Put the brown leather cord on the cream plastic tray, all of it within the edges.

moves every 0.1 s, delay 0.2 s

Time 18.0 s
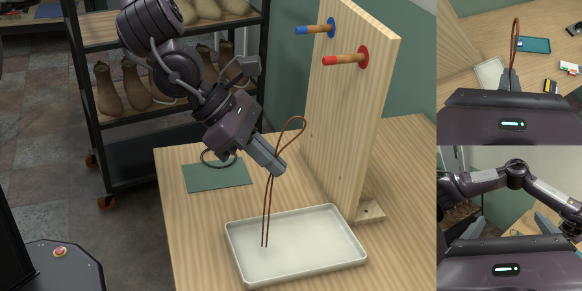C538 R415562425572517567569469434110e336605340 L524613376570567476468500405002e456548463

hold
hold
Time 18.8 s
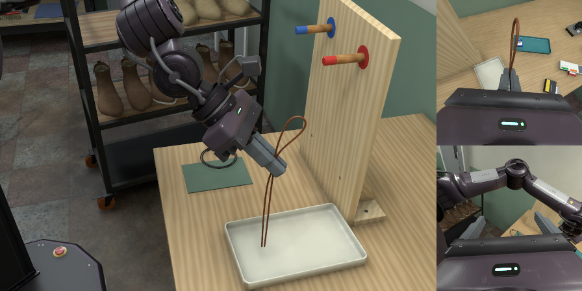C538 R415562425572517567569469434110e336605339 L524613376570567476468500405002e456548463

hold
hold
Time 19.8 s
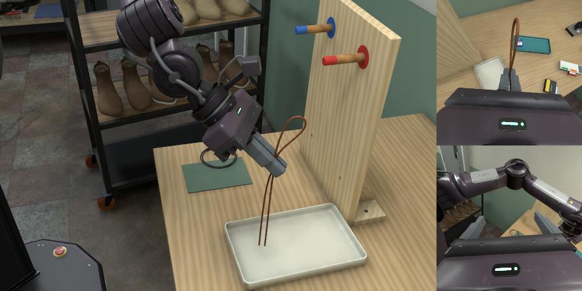C538 R415562425572517567569469434110e336605339 L524613376570567476468500405002e456548463

hold
hold
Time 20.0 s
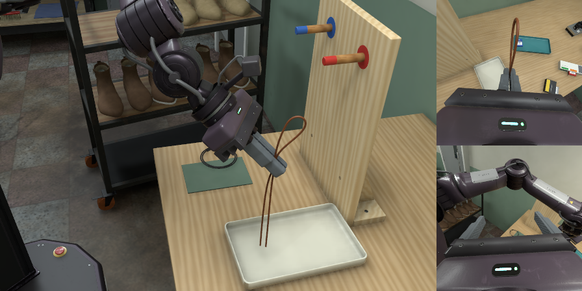C538 R415562425572517567569469434110e336605339 L524613376570567476468500405002e456548463

hold
hold
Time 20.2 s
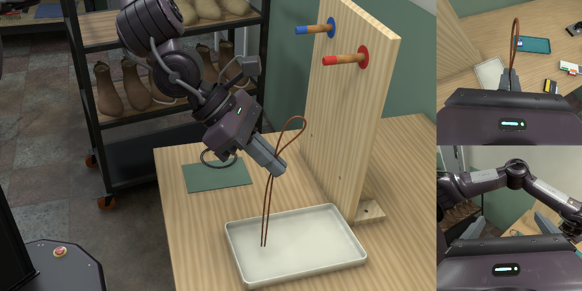C538 R415562425572517567569469434110e336605340 L524613376570567476468500405002e456548463

hold
hold
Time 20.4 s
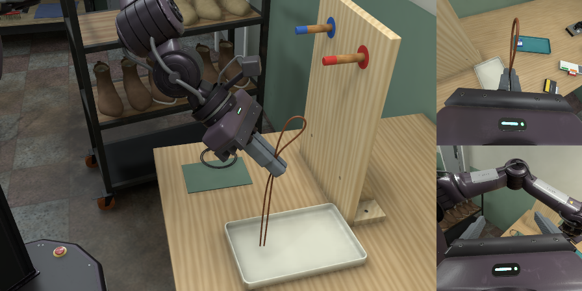C538 R415562425572517567569469434110e336605339 L524613376570567476468500405002e456548463

hold
hold
hold
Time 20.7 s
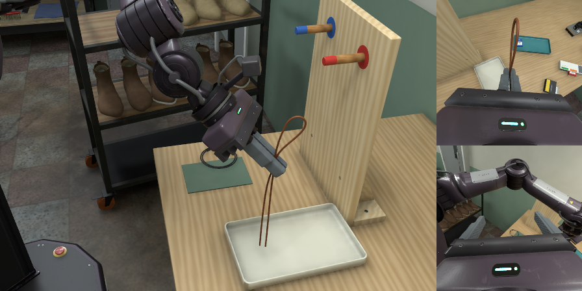C538 R415562425572517567569469434110e336605339 L524613376570567476468500405002e456548463

hold
hold
hold
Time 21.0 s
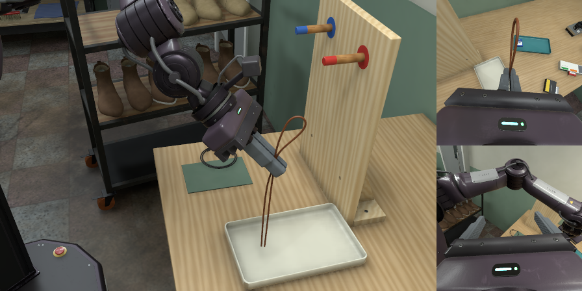C538 R415562425572517567569469434110e336605339 L524613376570567476468500405002e456548463

hold
hold
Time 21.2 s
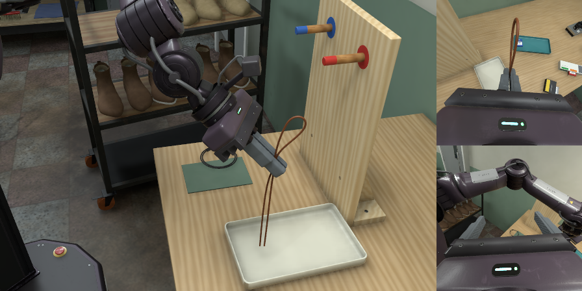C538 R415562425572517567569469434110e336605340 L524613376570567476468500405002e456548463

L499508501
L500518502
L500526504
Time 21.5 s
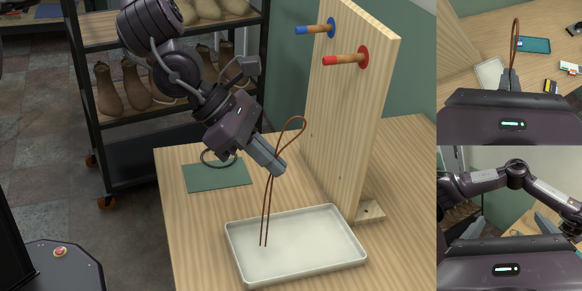C538 R415562425572517567569469434110e336605339 L524614376570567476468500405002e456548463

L500529508501501500500
L500528516501503501500e510515512
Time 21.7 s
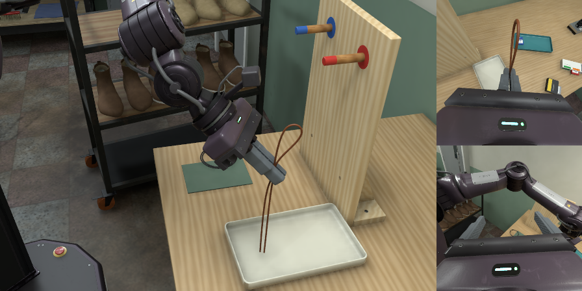C538 R415562425572517567569469434110e336605339 L524619376570567476468500405002e456550462

L501525524501504502500e513515523
L503523528501505503500e512512526
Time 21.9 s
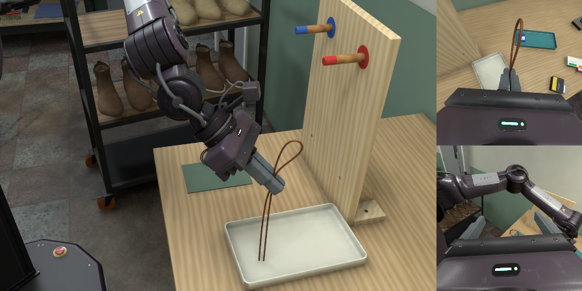C538 R415562424572517567569469434110e336605339 L524626378570567476467501405002e458553463

L505524528501507504500e511513528
L507526525502508504500e509516526
